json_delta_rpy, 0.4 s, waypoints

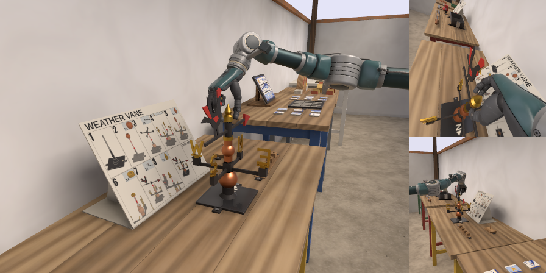R 722 -7 256, -14 15 -98, 72 69 0, 38, tips 15 21 124, 24 73 126, 6 73 126, -9 40 66, -21 39 59. Base. Camera 572 777 429, 26 -93 -28, -96 -26 -2

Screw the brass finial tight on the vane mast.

{"arm": {"position": {"x": -0.6, "y": -2.1, "z": 0.5}, "rotation": {"roll": -0.3, "pitch": -0.2, "yaw": -0.3}, "grip": 0.38, "thumb": {"thumb_x": 0.1, "thumb_y": 1.5, "thumb_z": 0.0}, "index": {"index_x": 0.0, "index_y": -2.5, "index_z": -0.5}, "middle": {"middle_x": 0.0, "middle_y": -2.0, "middle_z": -0.5}, "ring": {"ring_x": 0.0, "ring_y": 0.3, "ring_z": 0.6}, "little": {"little_x": 0.2, "little_y": 0.1, "little_z": 0.1}}, "base": {"forward": 0.0, "left": -0.1, "turn_left": 0.0}}
